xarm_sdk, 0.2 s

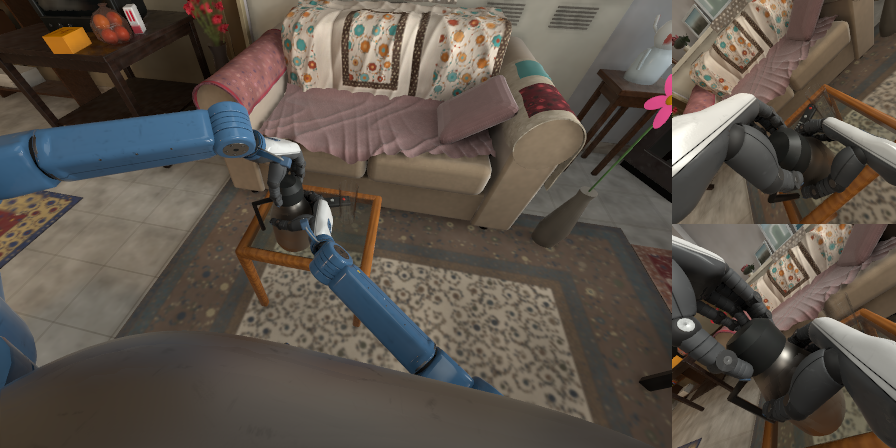R 671 289 145, 33 90 -30, 94 -34 -1, 111, tips 21 4 176, 30 131 178, 6 141 178, -18 143 173, -39 137 151. L 671 279 234, 0 2 -100, -98 19 0, 83, tips 21 -13 177, 29 -118 178, 5 -119 178, -18 -112 172, -39 -127 155. Camera 131 20 766, 63 14 -76, 22 -98 0
right.set_servo_cartesian([671.4, 289.0, 145.4, -178.0, -72.3, 68.0])
right.set_gripper_position(692)
right.move_thumb(21.0, 3.8, 176.4)
right.move_index(30.4, 130.9, 178.1)
right.move_middle(5.9, 141.3, 177.9)
right.move_ring(-17.6, 142.6, 173.1)
right.move_little(-38.7, 136.5, 151.2)
left.set_servo_cartesian([671.5, 279.0, 233.9, 179.8, 0.9, -101.2])
left.set_gripper_position(519)
left.move_thumb(21.1, -13.5, 176.8)
left.move_index(29.5, -117.5, 178.3)
left.move_middle(5.4, -118.7, 178.1)
left.move_ring(-17.9, -111.7, 172.5)
left.move_little(-39.1, -126.5, 155.1)

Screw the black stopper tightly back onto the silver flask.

right.set_servo_cartesian([671.5, 289.7, 144.7, -178.8, -72.4, 68.8])
right.set_gripper_position(598)
right.move_thumb(17.8, 40.7, 174.3)
right.move_index(29.0, 112.8, 178.8)
right.move_middle(5.5, 130.1, 177.9)
right.move_ring(-17.3, 137.5, 174.0)
right.move_little(-37.4, 135.3, 152.4)
left.set_servo_cartesian([669.9, 277.9, 233.1, 180.2, 0.0, -116.8])
left.set_gripper_position(427)
left.move_thumb(23.5, -47.7, 171.9)
left.move_index(29.1, -97.2, 176.2)
left.move_middle(7.2, -105.5, 175.8)
left.move_ring(-17.9, -111.6, 172.5)
left.move_little(-39.1, -127.1, 155.2)
